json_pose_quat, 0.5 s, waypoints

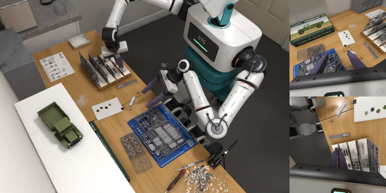R 442 -263 128, -23 -9 -97, 92 -34 -19, 3. L 440 10 136, 64 -21 -74, -28 -96 3, 79. Base. Camera 856 643 1127, -33 -52 -79, -86 51 2
{"right": {"position": [0.442, -0.263, 0.128], "rotation": [0.029, -0.809, -0.574, 0.123], "gripper": 0.003}, "left": {"position": [0.440, 0.010, 0.136], "rotation": [0.064, 0.923, -0.127, 0.357], "gripper": 0.079}, "base": [0.000, 0.000, 0.000]}

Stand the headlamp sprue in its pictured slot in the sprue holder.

{"right": {"position": [0.435, -0.343, 0.111], "rotation": [-0.132, -0.705, -0.678, 0.164], "gripper": 0.000}, "left": {"position": [0.433, 0.030, 0.112], "rotation": [0.001, 0.965, 0.125, 0.230]}}
